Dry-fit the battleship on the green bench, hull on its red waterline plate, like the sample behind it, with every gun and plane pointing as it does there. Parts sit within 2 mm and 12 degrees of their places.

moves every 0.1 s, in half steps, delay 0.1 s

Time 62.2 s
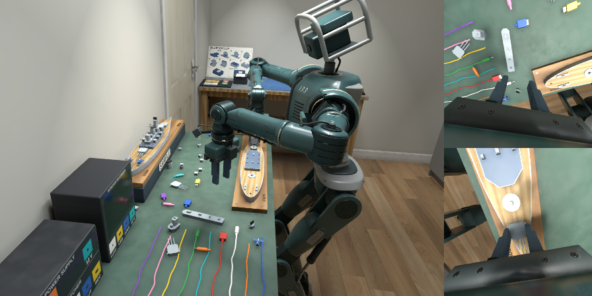C525 R540647594500600500401500511031e546576667 L502626470500600500563500577041e563574425

R500510500
R500510500
R500508500
R500506500
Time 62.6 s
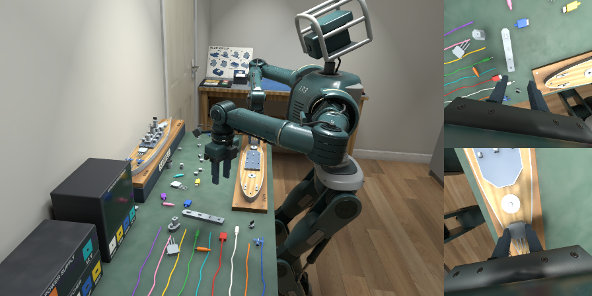C525 R540649594500600500401500511031e546577667 L502626470500600500563500577041e563574425

hold
hold
hold
R500502500500500500510
R500502500500500500508
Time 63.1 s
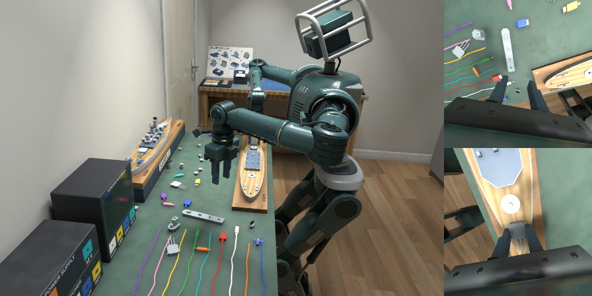C525 R540649594500600500401500511032e546578667 L502626470500600500563500577041e563574425

hold
hold
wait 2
R500480500 L516514482500492500500
R498460506 L534530461500484500500
